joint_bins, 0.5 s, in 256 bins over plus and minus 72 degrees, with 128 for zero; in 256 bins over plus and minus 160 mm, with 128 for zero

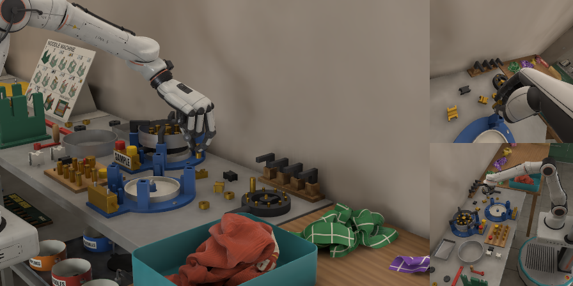R joints 0 18 100 -63 63 76, 671 -126 941, 4 -4 -100, 38 -92 5, 3, tips 21 54 176, 34 81 178, 9 76 178, -14 61 79, -31 59 72. Torso joints 437. Base. Camera -455 -1437 1513, 64 70 -31, 74 -68 -1

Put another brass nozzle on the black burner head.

143 153 93 130 138 117 0 128 128 128 128 128 128 128 128 128 128 128 128 128 128 128 128 128 128 128
